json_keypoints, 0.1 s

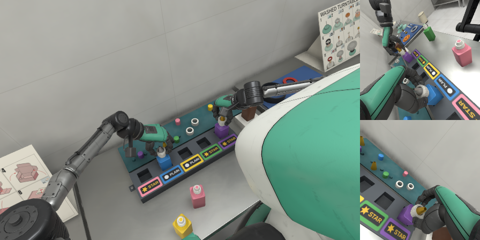R 478 -183 129, 0 1 -100, 100 8 0, 27, tips 14 25 124, 24 67 125, 6 67 125, -10 42 56, -22 42 51. L 481 88 129, 1 0 -100, 18 98 1, 27, tips 15 -25 124, 24 -66 125, 6 -68 125, -10 -43 56, -22 -42 51. Base. Camera 45 194 776, 61 -27 -74, -50 -86 -10
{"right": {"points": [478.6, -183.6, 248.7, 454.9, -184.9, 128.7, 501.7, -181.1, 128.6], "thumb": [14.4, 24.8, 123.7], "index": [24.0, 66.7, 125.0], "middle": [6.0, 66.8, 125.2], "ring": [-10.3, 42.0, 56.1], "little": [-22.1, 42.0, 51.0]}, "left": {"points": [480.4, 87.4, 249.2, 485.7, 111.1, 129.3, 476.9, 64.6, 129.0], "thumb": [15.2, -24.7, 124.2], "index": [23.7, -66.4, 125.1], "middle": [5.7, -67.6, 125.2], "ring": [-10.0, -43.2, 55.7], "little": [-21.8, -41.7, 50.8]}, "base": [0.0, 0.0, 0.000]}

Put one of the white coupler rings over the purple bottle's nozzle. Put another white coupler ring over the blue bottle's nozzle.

{"right": {"points": [478.4, -182.9, 246.4, 463.9, -175.1, 126.4, 493.1, -189.3, 126.3], "thumb": [15.9, 39.4, 119.9], "index": [22.7, 59.0, 123.1], "middle": [5.8, 58.7, 122.0], "ring": [-10.1, 41.9, 56.4], "little": [-21.7, 42.0, 50.8]}, "left": {"points": [482.6, 86.7, 247.8, 493.2, 99.1, 127.8, 472.0, 74.9, 127.7], "thumb": [15.3, -39.7, 120.3], "index": [23.1, -58.0, 123.0], "middle": [6.4, -60.7, 123.0], "ring": [-10.1, -43.4, 55.6], "little": [-21.1, -40.9, 51.4]}, "base": [-0.1, 0.0, 0.000]}
